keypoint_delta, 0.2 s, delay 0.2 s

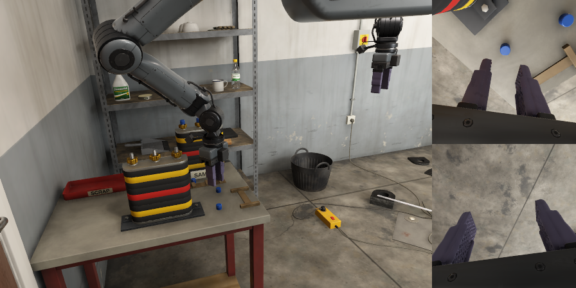R 580 225 1074, 0 100 0, 71 0 71, 76. L -26 460 877, 0 100 0, 60 0 80, 33. Base. Camera 573, -2 36 93, 100 5 0

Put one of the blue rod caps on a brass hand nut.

R500500500500500500500500500 L506539501505501494494501504
